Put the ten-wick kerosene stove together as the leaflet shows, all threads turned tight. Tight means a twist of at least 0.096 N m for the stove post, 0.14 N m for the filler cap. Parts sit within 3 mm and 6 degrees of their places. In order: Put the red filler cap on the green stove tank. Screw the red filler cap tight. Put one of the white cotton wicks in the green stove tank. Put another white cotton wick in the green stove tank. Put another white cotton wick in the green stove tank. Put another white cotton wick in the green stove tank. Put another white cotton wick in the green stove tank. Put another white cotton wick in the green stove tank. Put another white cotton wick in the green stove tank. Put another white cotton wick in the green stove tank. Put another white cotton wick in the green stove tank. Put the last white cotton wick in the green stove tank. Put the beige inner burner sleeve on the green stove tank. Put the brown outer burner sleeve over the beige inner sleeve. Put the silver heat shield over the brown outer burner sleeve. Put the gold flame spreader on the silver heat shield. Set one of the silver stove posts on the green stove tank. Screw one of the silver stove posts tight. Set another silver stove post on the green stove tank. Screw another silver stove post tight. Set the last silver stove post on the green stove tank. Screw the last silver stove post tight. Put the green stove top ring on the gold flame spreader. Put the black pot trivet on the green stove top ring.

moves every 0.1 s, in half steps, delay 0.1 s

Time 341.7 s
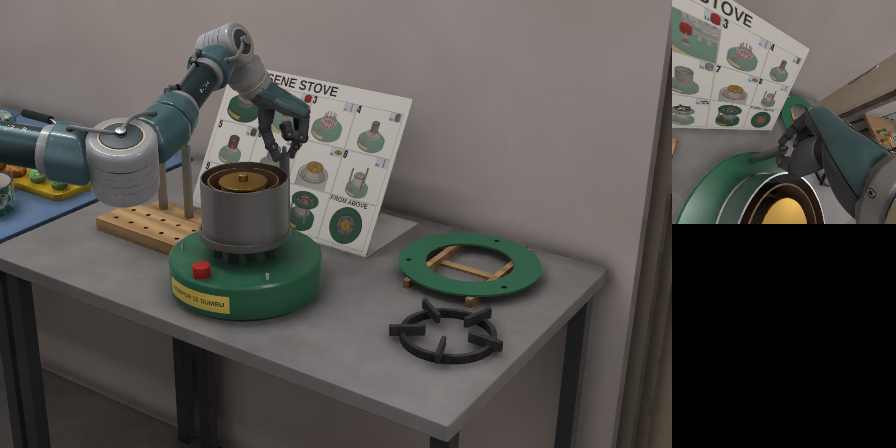C524 R479655682500600500592500540008t515530624i516562625m507545570r490542562l478541556e426628596

Rt500498500
Rt499499500i500501500
Rt499500500
Rm500500501
Ri500501500m499500502r500499503l500500501
Rr500498504l500500502
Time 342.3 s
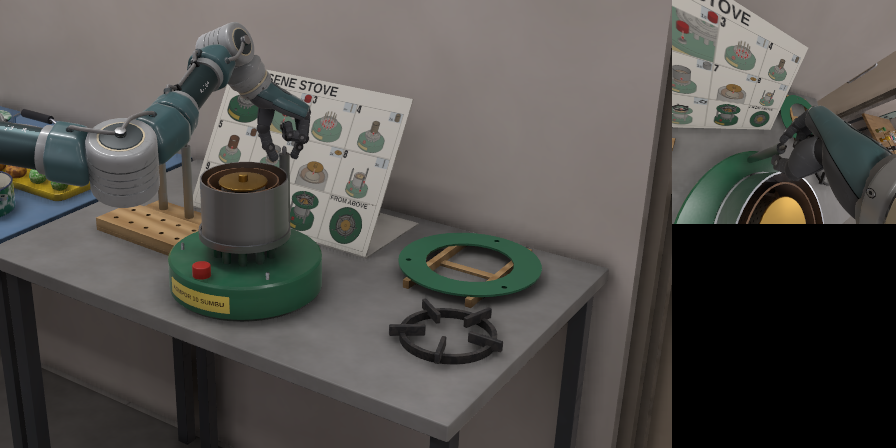C524 R479655682500600500592500539012t516528624i515565625m507545570r490542562l478541556e426628596

Rt500497500i500504500m500500502
hold
R498498500l501498502
Rm500499501
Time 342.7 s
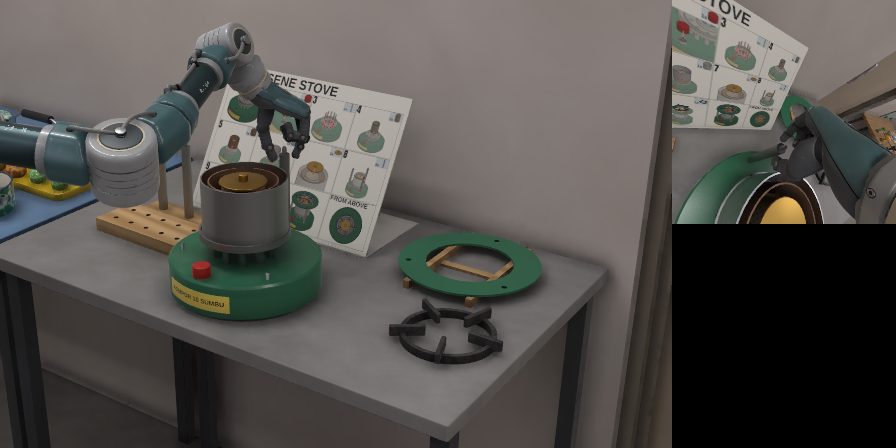C524 R479655682500600500592500539016t515525624i515568625m507545573r490540566l478541558e426628596

R496496500l500499501
R496484500
R496472500m500500501
R496468502
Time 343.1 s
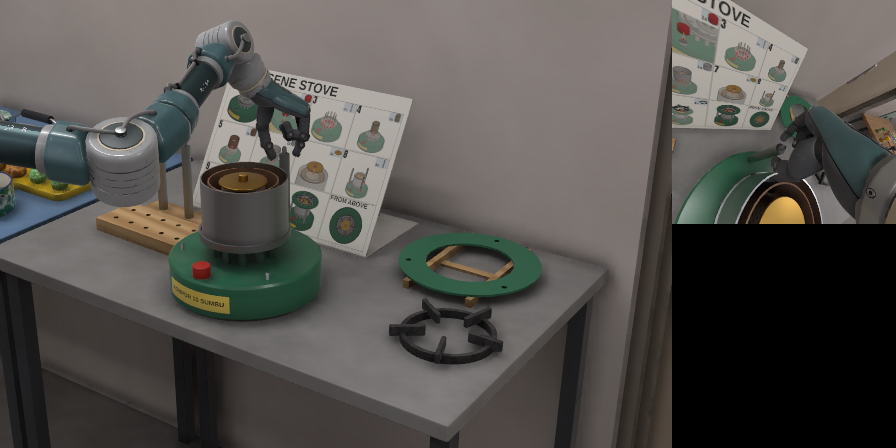C524 R479652682500600500592500539017t515525624i515569625m507544574r490540566l478539560e427627597

R492472504500498500500l501500500
R481480515500496500500
R467492529500494500500
R450500548500490500500
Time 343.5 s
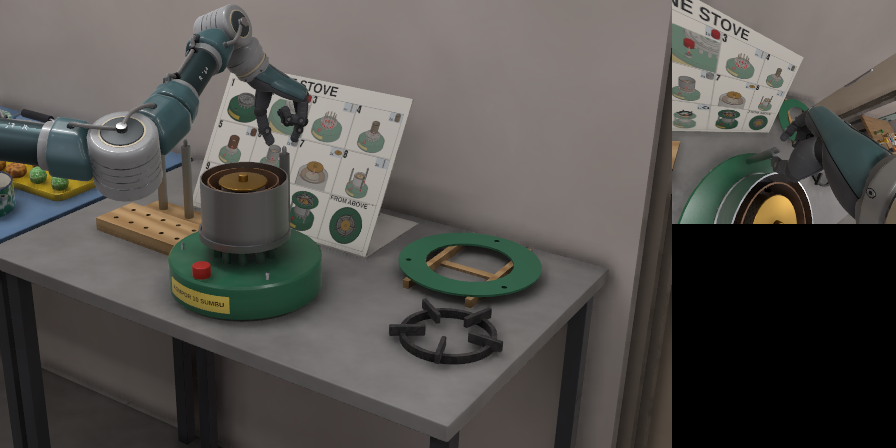C524 R477647684500600500591500541017t515525624i515569625m507544574r490540566l479539560e427627600

R438504560500488500500
R429508567500486500500
R427512569500486500500e502506544
R425512569500486500500e502502548
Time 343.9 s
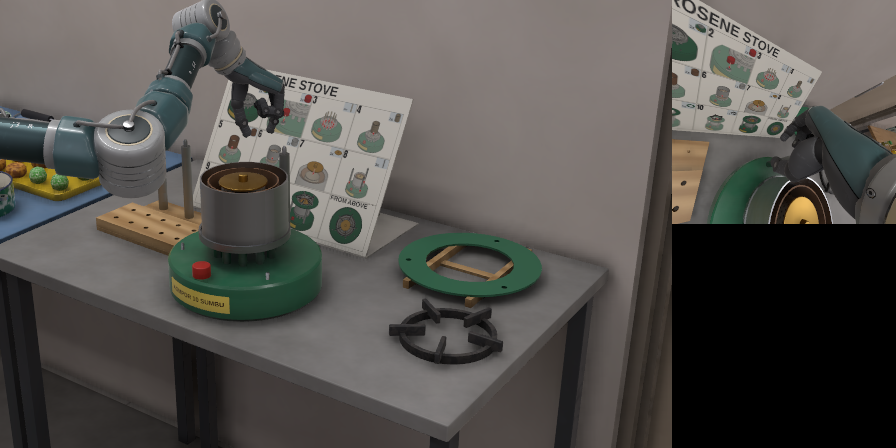C524 R464648698500600500587500549017t515525624i515569625m507544574r490540566l479539560e428629608

R425510569500486500500
R427512569500486500500
R429514569500484500500
R431514565500486500500
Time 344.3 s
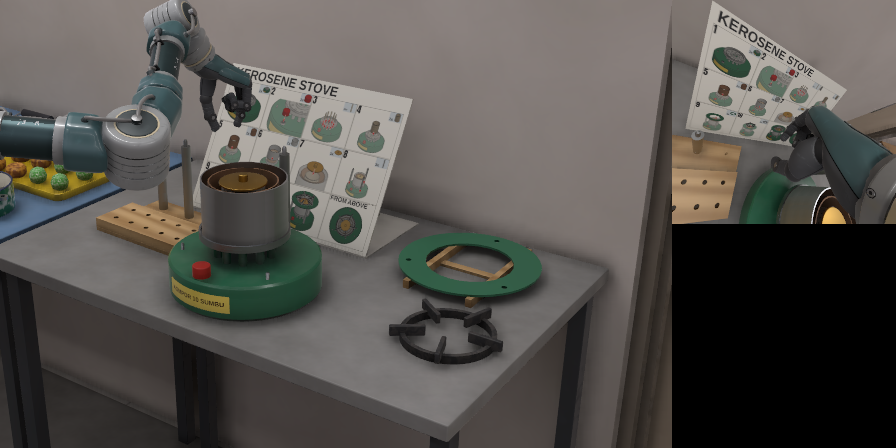C524 R449651713500600500581500558017t515525624i515569625m507544574r490540566l479539560e427630620

R436514562500488500500
R440516560500488500500
R444518554500488500500
R456518540500492500500
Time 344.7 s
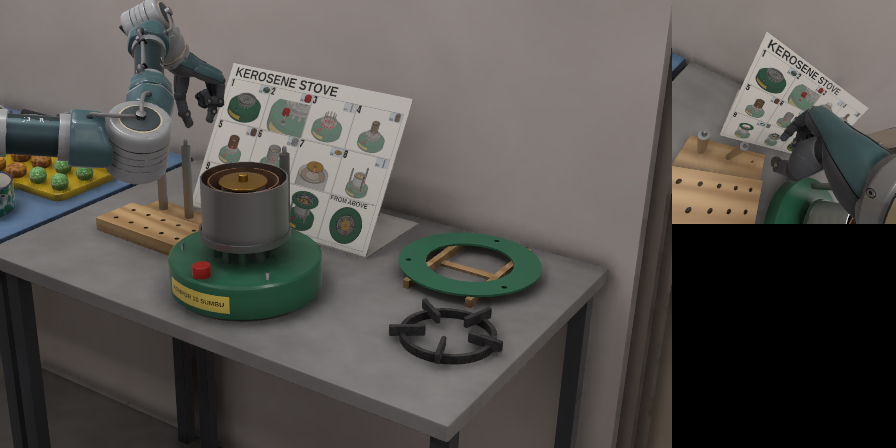C524 R435654726500600500575500566017t515525624i515569625m507544574r490540566l479539560e425633632

R471518525502494500500e493506520
R486520511e498504504
R492520502
hold
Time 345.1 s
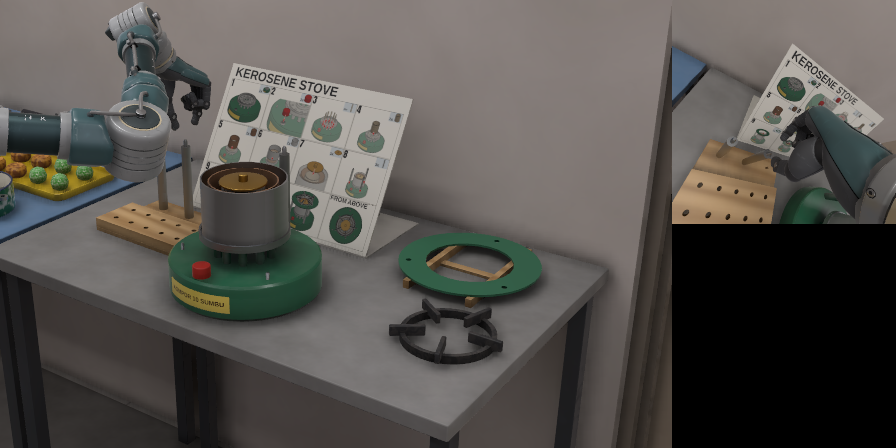C524 R430658731500600500573500569017t515525624i515569625m507544574r490540566l479539560e424634634

R498502500
R498500500
hold
hold
R498502500
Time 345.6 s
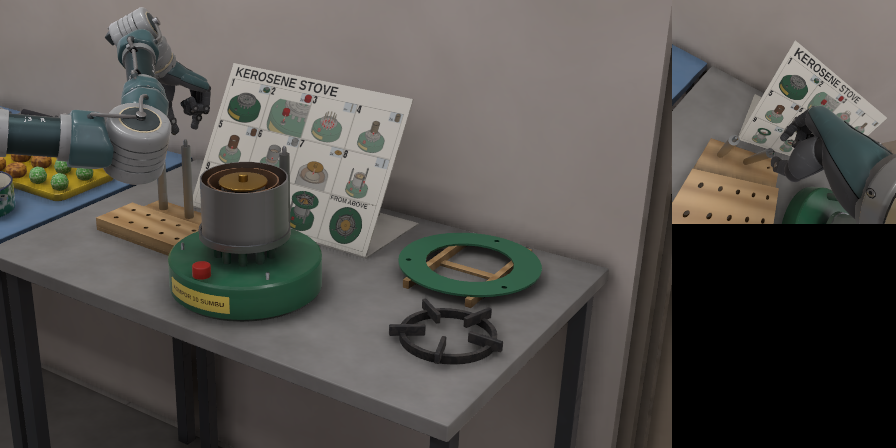C524 R430659731500600500573500569017t515525624i515569625m507544574r490540566l479539560e424635633

R498512500
R498524498
R498536498
R498544498498502498500
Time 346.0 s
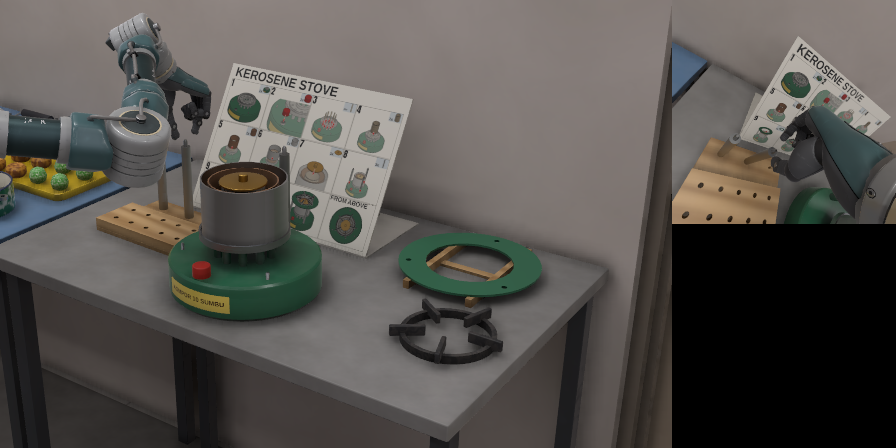C524 R430664731500600500573500569017t515525624i515569625m507544574r490540566l479539560e424637633

R498538498
R496526500500500500500
R496514500
hold
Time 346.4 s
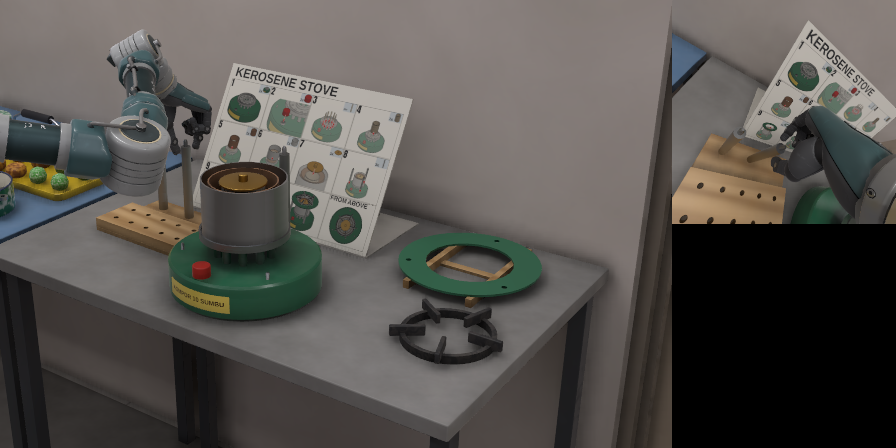C524 R430670731500600500573500568017t515525624i515569625m507544574r490540566l479539560e423639632

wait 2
Rt500504500i500495500
hold
Ri500495500
Rt499503500i500495500
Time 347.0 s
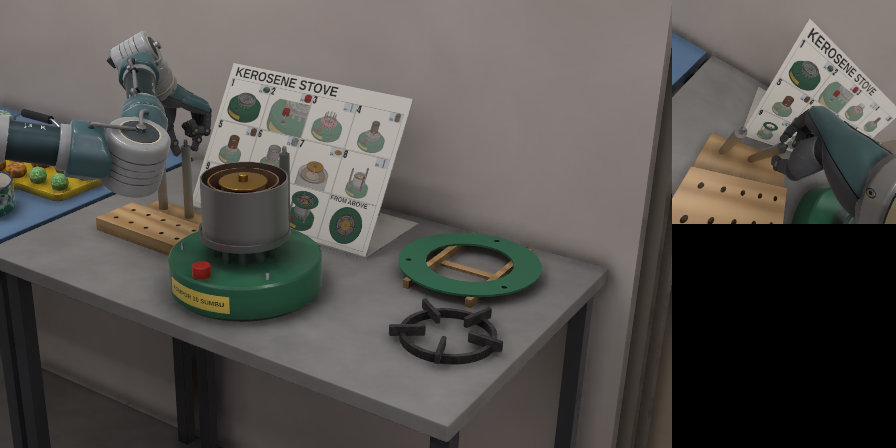C524 R430670731500600500573500568011t516528624i516565626m507544574r490540566l479539560e423639632

Rt499503500i500495500
Ri500494500
Rt500503500
Rt501503499i501496498
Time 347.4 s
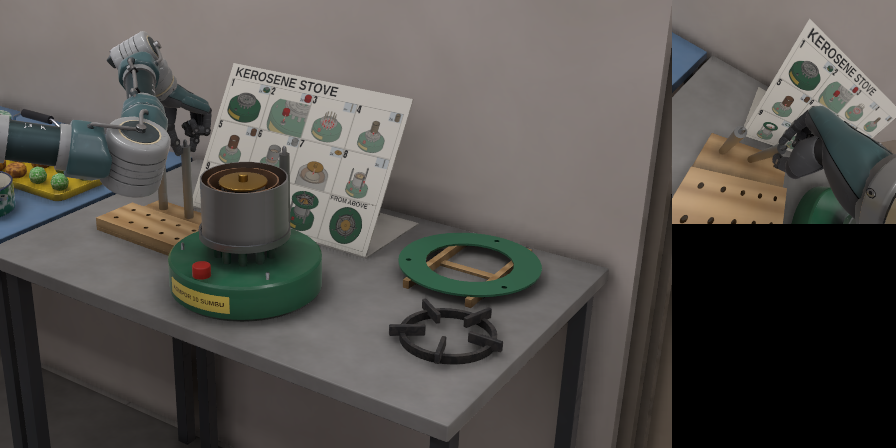C524 R430670731500600500573500568007t515530624i515560626m507544574r490540566l479539560e423639632

Rt501508498i501492497m500500497r500501498l500500498
Rt501512497i502489496r500500497
Rt501512497m500500497r500500497l501500497
Ri502488496m500500497r500500497
Rm500500497r500500497l501500498
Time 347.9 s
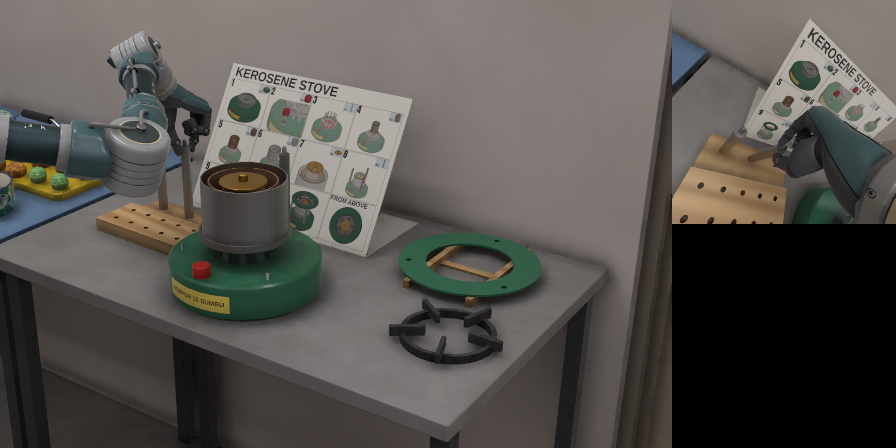C524 R430670731500600500573500568006t515531624i516559625m507544571r490540563l479539556e423639632

Rm500500497r500500497l500500498
hold
R498492500m500500497r500500497l500500498
R498478500
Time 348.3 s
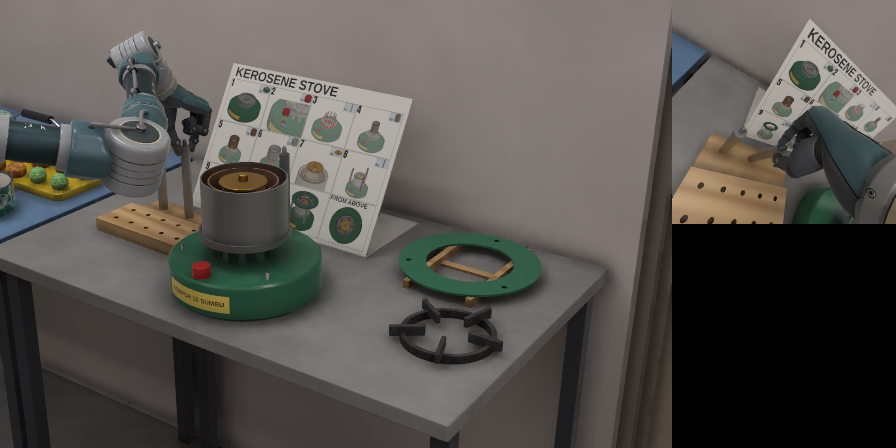C524 R430669731500600500573500568006t515531624i516559625m507544567r491540560l479539554e423639632

R498456500t501512496m500500497r500501498l500501498
R498434500
R498412500m500500497r499501499l500501499e503458516
R496400500e503448518
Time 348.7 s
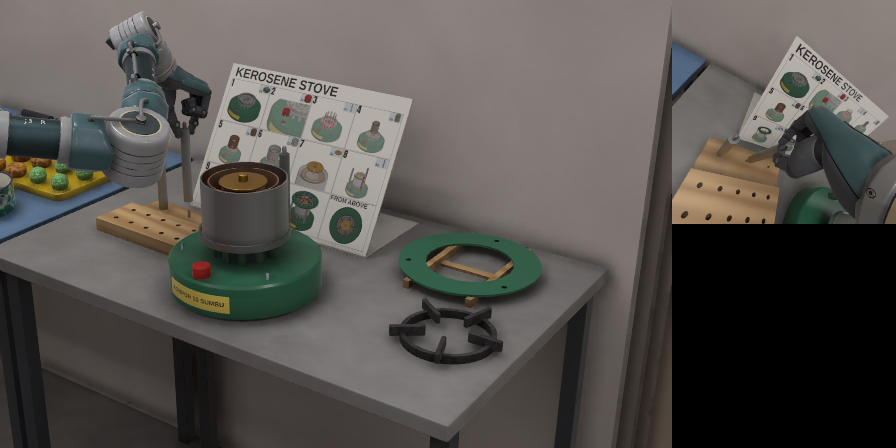C524 R431656731500600500573500568006t515531624i516559625m507544564r490541558l479540552e424633634

R498394500m500501498r499501499l500501499e501446522
R498394500e499446522
R498394498e497446522
R500398496r500501499
